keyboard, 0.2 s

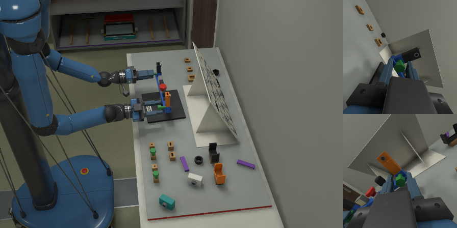R -48 1224 1307, 98 0 18, 16 50 -85, 34. L -93 1225 1543, 98 0 18, 11 -82 -57, 34. Base. Camera 1348, 0 70 72, 100 0 0

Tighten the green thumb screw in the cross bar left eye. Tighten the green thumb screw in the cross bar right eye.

R> k22 l4 L> d1 k22 l4
